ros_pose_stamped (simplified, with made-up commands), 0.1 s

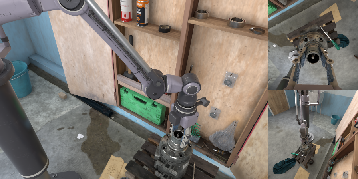R 576 -93 634, 1 1 -100, 35 -93 0, 42. Camera 364 -499 1197, 10 77 -63, 99 -14 0
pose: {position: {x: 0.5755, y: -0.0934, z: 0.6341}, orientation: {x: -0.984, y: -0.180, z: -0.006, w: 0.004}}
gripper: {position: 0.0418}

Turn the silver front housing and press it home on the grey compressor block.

pose: {position: {x: 0.5755, y: -0.0934, z: 0.6351}, orientation: {x: -0.983, y: -0.185, z: -0.012, w: 0.002}}
gripper: {position: 0.0325}
